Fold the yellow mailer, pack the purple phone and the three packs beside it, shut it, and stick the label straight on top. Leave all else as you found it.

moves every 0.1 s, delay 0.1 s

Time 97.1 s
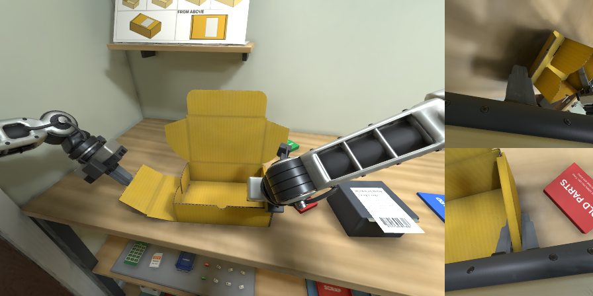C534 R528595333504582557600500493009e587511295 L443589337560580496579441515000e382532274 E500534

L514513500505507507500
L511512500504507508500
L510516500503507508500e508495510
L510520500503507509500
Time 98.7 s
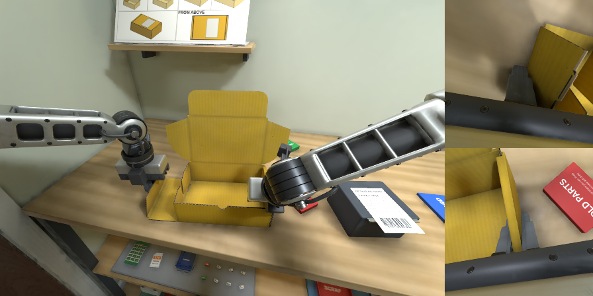C534 R529595333504582556600500492009e587511295 L452599337504600500600496494000e400522291 E500534

hold
L512504500499501491500
L512503500499501485500e488508492
L512503500499500481500e485512490
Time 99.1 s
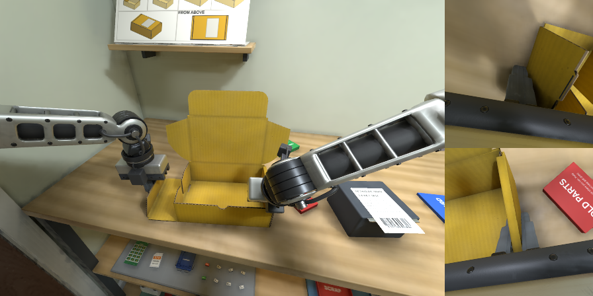C534 R529595333504582556600500492009e587511295 L452599337507600499600493494000e399522290 E500534

L512502500499500481500e485513489
L512501500499500481500
L512500500499501483500
L513496499499500485500
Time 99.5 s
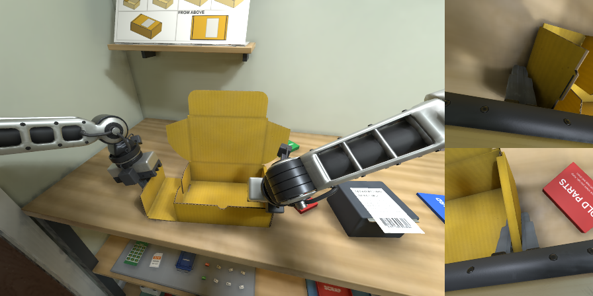C534 R529595333504582556600500492009e587511295 L452598337529596498595471494000e392526285 E500534

L513491499499500487500
L514485499
L516482499500500496514
L518482498501500496508
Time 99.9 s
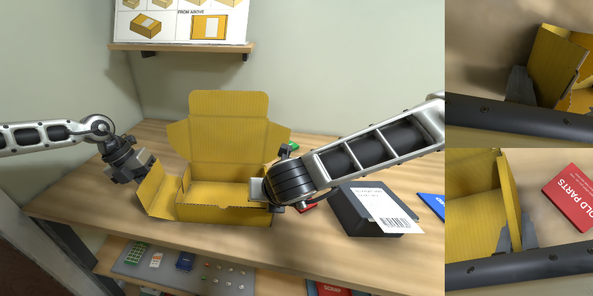C534 R529595333505582556600500492009e588511295 L454595337543590497590457494000e389529282 E500534

L519487498502499496505
L513489499502498496500
L512490498503498495521
L510491498503498494500
